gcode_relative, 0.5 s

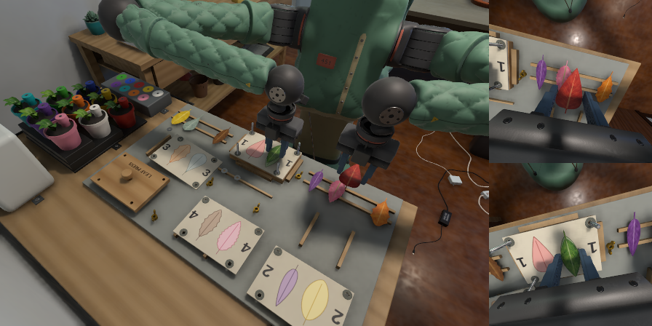R 558 -85 62, 0 0 -100, 19 98 0, 33. L 598 121 102, 0 0 -100, 18 98 0, 48. Camera 1068 39 598, -60 -26 -75, -39 92 0

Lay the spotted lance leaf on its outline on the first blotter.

T1 G91 G1 X-0.4 Y-2.4 Z-0.3 A0.0 B0.0 C0.0 S31.8
T2 G91 G1 X0.5 Y-1.2 Z0.4 A0.0 B0.0 C0.0 S46.9
